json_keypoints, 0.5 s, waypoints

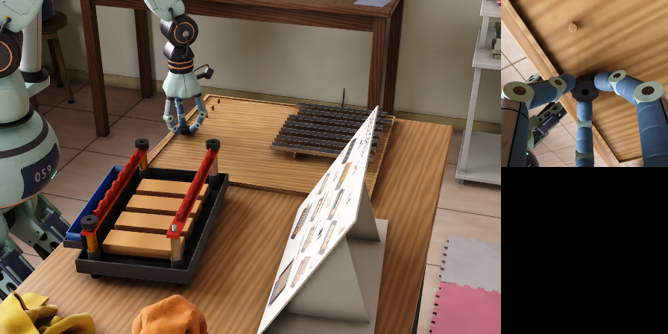R 311 216 809, 0 0 -100, 59 -80 0, 24, tips 0 -19 146, 18 10 146, -18 10 146. Base. Camera 1010 -1247 1585, -30 82 -48, 94 33 -1
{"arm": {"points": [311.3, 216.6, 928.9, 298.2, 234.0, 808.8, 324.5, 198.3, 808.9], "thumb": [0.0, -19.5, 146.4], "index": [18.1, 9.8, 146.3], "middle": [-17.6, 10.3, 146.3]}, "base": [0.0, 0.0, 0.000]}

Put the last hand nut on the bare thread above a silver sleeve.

{"arm": {"points": [324.4, 186.1, 975.2, 314.9, 196.3, 855.1, 334.1, 175.1, 855.2], "thumb": [0.0, -8.6, 141.3], "index": [4.8, 2.7, 139.1], "middle": [-3.7, 2.4, 139.2]}, "base": [-0.1, -0.1, 0.000]}
